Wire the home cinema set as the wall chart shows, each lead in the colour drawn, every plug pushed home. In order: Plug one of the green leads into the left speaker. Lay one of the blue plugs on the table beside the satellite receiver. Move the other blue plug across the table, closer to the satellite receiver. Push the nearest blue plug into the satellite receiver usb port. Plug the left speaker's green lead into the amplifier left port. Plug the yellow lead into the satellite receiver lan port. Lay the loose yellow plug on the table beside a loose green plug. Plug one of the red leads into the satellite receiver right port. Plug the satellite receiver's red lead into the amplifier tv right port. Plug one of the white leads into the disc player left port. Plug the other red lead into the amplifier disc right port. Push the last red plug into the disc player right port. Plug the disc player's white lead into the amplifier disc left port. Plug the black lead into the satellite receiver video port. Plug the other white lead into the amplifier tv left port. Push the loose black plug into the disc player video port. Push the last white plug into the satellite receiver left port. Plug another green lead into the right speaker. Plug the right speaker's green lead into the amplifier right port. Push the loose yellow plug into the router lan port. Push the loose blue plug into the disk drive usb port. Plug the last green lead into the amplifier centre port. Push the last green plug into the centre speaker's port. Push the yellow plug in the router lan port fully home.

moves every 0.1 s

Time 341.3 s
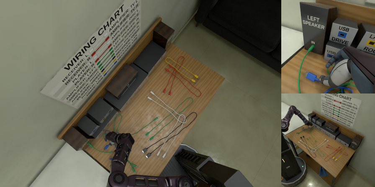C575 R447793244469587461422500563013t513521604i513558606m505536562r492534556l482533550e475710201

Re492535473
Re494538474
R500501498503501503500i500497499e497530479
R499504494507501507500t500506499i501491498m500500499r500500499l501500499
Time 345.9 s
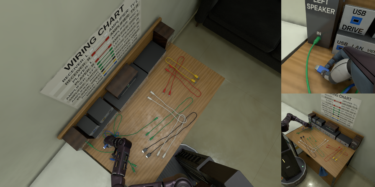C575 R443805239467587462425501566000t515533603i513553606m505536558r492535551l482534546e474740182

hold
hold
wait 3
Rt499500500i500496499
R500504497t500499500i500501500
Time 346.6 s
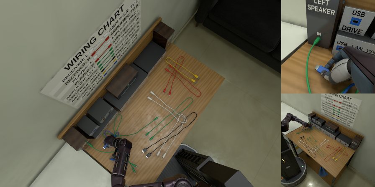C575 R443805239466587463425499567000t515533603i513554606m505536558r492535551l482534546e474740181

R500505497
R500505498
R500505498t499497501i500499500
R500506498
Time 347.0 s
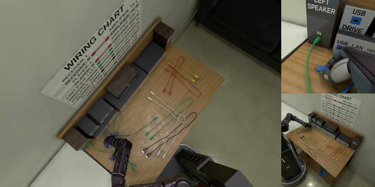C575 R443806238466587463425499566000t518535602i513556607m505536558r492535551l482534546e474740182

Rt496496501
Ri500498499
Rt494495502
Ri500497499
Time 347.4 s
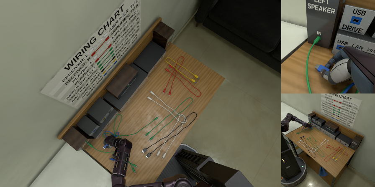C575 R443806238466586463425499566000t519534602i513556606m505536558r492535551l482534546e474741182

Rt493495502
Rt493493502i500493498m500500504r500499504l500499504
R500504498t494496502i501491498m500500502r500500502l500500501
R500501498t494495502i501493498m500500502r500500502l500500501e499495503
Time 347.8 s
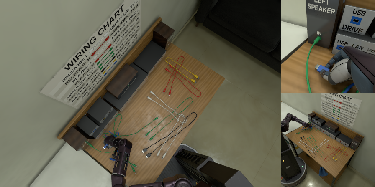C575 R443806238466586463425499566000t518533602i513554605m505536560r492534554l482533548e474741182

R501498498t494493502i500498499m500500502r500500501l500500501e498489505
R501495498t496492502i500501500e498487504
R501492498t496493501e499490502
R501492498505501504500i500502501r500500501l501500501e501497494
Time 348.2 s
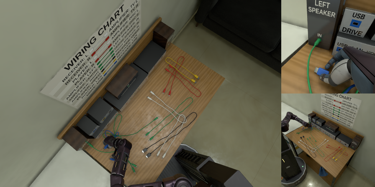C575 R442803238466587464425498566008t513524604i513554605m505536562r492534555l482533549e473736183

R502494498510502508500t499499500
R503496497512503509500
R503497497512503510500e507518480
R503497498512503510500
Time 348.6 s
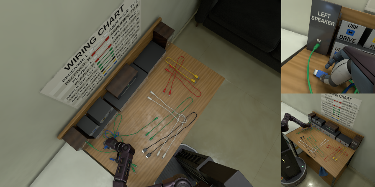C575 R443802238453586481430476567009t512524604i513555606m505536562r492534556l483533550e475740175

R502497498512503510500
R502497498512503510500
R503498498512503510500
R503498498512503510500
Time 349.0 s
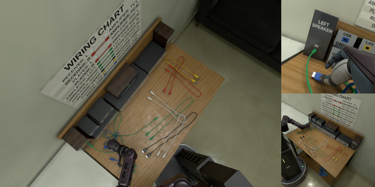C575 R443800238440580498438455564009t512524604i513555606m505536562r492534556l483533550e479748167

R502498498511502509500
R501498499507501506500
hold
hold
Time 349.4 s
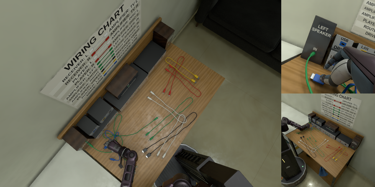C575 R443800238435576506442445560009t512524604i513555606m505536562r492534556l483533550e482753164

R501503499501498501500
R501507498503497502500e502510503
R501509498
R501509499501499501500
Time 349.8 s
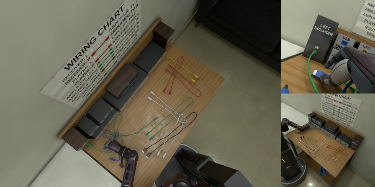C575 R443803237433574506441443557009t512524604i513555606m505536562r492534556l483533550e483756164

R501508500
R501507500
hold
hold
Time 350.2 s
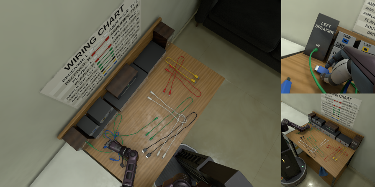C575 R443805237433574506441442557005t514527604i513555606m505536562r492534556l483533550e484758165

Rt499496501
Rt499495501
Rt498500501i500493499
Rt498501501
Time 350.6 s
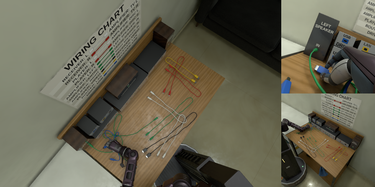C575 R443805237433574506441442557004t514528604i513553606m505536562r492534556l483533550e484758165

R500502500t499499501i500497500
Rt499502500i501494499m500500499r500500499l500500499
Rt499502499m500500498r500500498l500500498
Ri501493498r500500497
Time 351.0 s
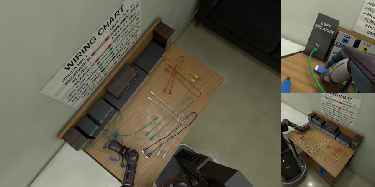C575 R443805237433574506441442557003t514529604i513553606m505536561r492534554l482533549e484758165

Ri501493498m500500498l500500498
hold
hold
R499501500495499495500
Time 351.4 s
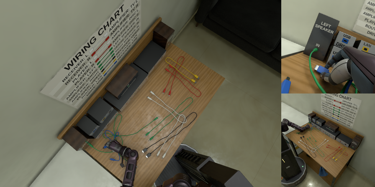C575 R443805237433574505441443557003t514529604i513553606m506536559r492534553l482533547e484758165

R498502501489499491500e489483511
R498502502487499489500
R498502502487499489500t499502500m500500499r499500499
R498503502487499489500
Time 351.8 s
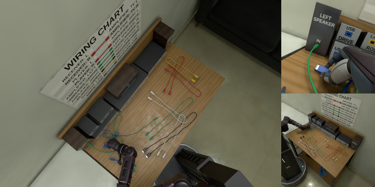C575 R443805238445583490433464565003t514529604i513554606m506536559r492534552l482533547e479751170

R498503501487499489500
R498504501487499489500e490480518
R498503501487499489500
R499503500487500490500
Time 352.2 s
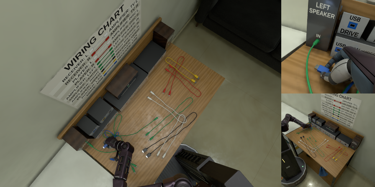C575 R442806239458587473429487569003t515530604i513555606m506536559r491534552l482533547e475743177

R500503500489500491500
R500503500491500492500
R500503500493500494500
R500503499498500498500
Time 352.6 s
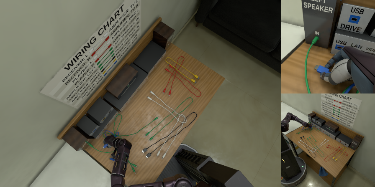C575 R442806239465586463429501570005t514528604i513554606m506536559r491534552l482533547e473738182

R500503498501500500500
R501503497
hold
R501503498500499500500
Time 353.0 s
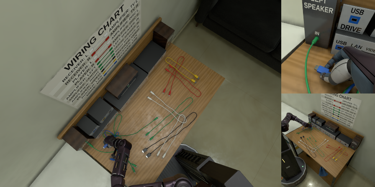C575 R442806239465586464429500570005t514527604i513554606m506536559r491534552l482533547e474739182

hold
R501503498500500499500
hold
hold
Rt501507498
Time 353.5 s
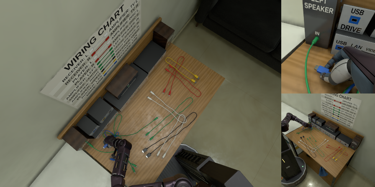C575 R442806239464587465428499570005t514527604i513553606m506536559r491534552l482533547e474739181

Rt501512496i501488496m500501498r500501499l500501499
R501500498t501513496i502486496m500500497r500500498l500500498
R501496498i502485496r500500498l500501498
R501491498m500500498r500500498
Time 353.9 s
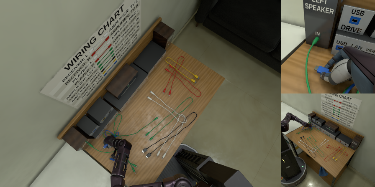C575 R442805239465587464428500570004t514528604i513553606m506536556r491534550l482534545e474738181

R501487499t500509497i501490497m500500498r500501498l500501498
R501486500t500506498i500493498m500501498e499489500
R501487500t501507498i501493498m500501500l501500500e499489502
R501491500m500500501r500500501
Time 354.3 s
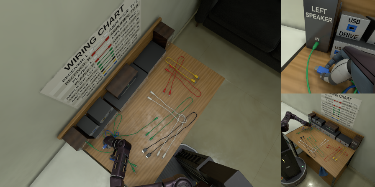C575 R442800239465587464428500570005t514527604i513553606m506537554r491535548l482535544e473734180

hold
hold
hold
R501495500500505500500t500510497i501491497
R502491500500510500500r500501499
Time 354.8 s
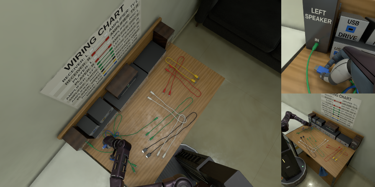C575 R442799239464587465430500572005t515527604i513553606m506537555r491535549l482534545e473732180

R503491500500514500500t501510497m500501499l500500499
R503493500500516501500
R503495500500518500500
R503495500500518500500
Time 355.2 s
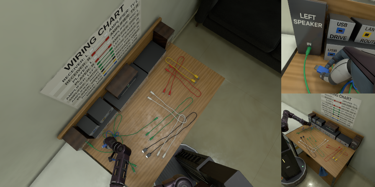C575 R443796239457586474449500586005t515528604i513553606m506538554r492536549l482534544e475728173

R503495500500518500500t501511496i502490497m500500499r500500499
R502495501501518500500t500510497e505486488
R503496501501517500500
R503497501500517500500t500510497i501489497
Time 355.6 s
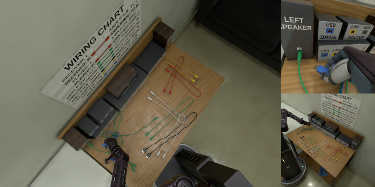C575 R443794240452586487473500596004t515528604i513553606m506538553r492536548l482534544e477722168

R503498502500518500500t501509497i501490497
R503499502500518500500
R503500501500517500500
R503501501500518500500
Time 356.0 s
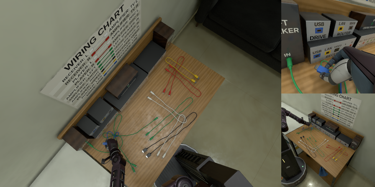C575 R444794242450586500499500600005t515528604i513553606m506538553r492536548l482534544e479718165

R502502501500518500500
R502503501500518500500
R501503502500517500500
R500502502500517500500
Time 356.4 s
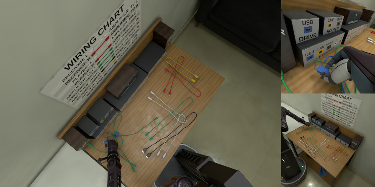C575 R445795243451586513526500597005t515528604i513553606m506538553r492536548l482534544e479715166

R500503502500518499500
R499502502500518499500
R497502503500518500500
R496503504500516500500
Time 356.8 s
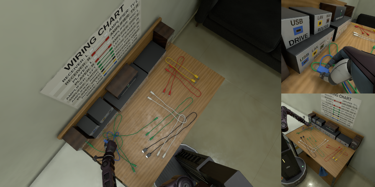C575 R444796244457587525551500586004t515528604i513553606m506538553r492536548l482534544e478713171

R491504508500510500500
R487504511
R491502508
Rt499510497
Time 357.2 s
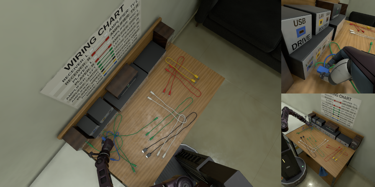C575 R439798248460587529559500581004t515528604i513553606m506538553r492536548l482534544e475716177

hold
hold
Rt500510497
hold
